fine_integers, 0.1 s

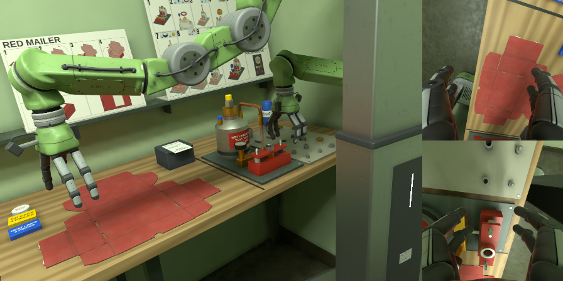R 243 61 91, 0 1 -100, -94 -33 0, 80, tips 19 -51 147, 18 44 146, -18 45 146, -18 -44 146. L 72 763 179, 0 0 -100, 92 40 0, 126, tips 18 74 147, 18 -74 147, -18 -74 147, -18 74 147. Base. Camera -633 701 458, 88 -35 -31, -41 -91 -12
24290,6101,9133,-25608,18147,78,7964,1879,-5127,14699,1842,4437,14566,-1842,4517,14635,-1842,-4435,14576,7243,76309,17947,17249,26239,-26,12610,1842,7400,14657,1842,-7408,14653,-1842,-7407,14654,-1842,7408,14653,0,0,0

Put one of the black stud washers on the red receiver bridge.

27383,3604,7871,-26260,17264,10,6156,1879,-4328,14441,1842,3232,13186,-1842,3304,13252,-1842,-3232,13196,7252,76345,17939,17251,26241,-17,12610,1843,7402,14656,1842,-7410,14652,-1842,-7410,14652,-1842,7410,14652,4,-1,0
